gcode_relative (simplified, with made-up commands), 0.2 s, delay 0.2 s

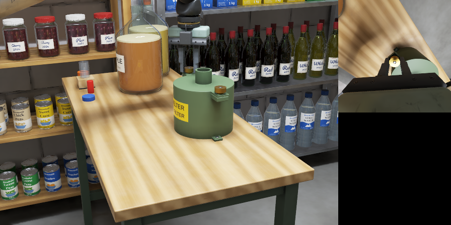R 712 257 148, 0 0 -100, 81 -59 0, 29. Camera 271 -858 462, 30 89 -35, 94 -33 -2

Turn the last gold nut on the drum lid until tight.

G91 G1 X0.0 Y0.0 Z0.0 A0.0 B0.0 C0.0 S58.3
